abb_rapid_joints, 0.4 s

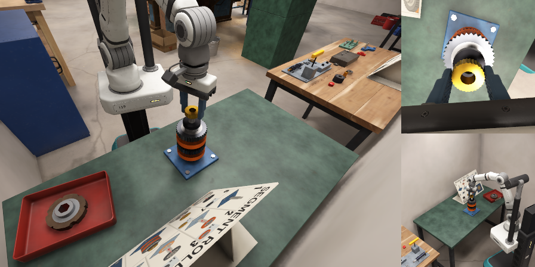R joints -18 20 97 0 63 -108, 553 161 219, 0 0 -100, -80 -60 0, 45. Torso joints 441. Camera 955 -1 569, -63 30 -71, 38 92 5
MoveAbsJ [-18.1,19.8,96.8,-0.2,63.4,-108.5], vmax, fine, tool0;
g_MoveTo 45.2;
Set_torso [440.6];

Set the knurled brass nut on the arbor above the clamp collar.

MoveAbsJ [-18.0,20.7,98.3,-0.2,61.1,-108.5], vmax, fine, tool0;
g_MoveTo 35.5;
